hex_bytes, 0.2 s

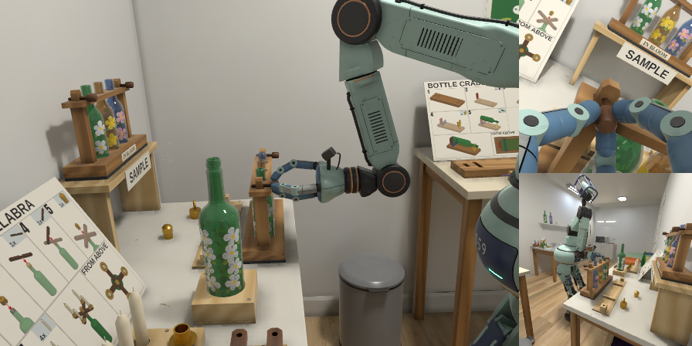R 20 323 910, -100 2 6, 6 1 100, 14, tips 0 -14 146, 12 8 146, -14 9 146. Base. Camera 507, -2 31 95, 100 6 0

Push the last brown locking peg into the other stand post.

800800800800800800DE18007B480E8438218107B9829810800800800
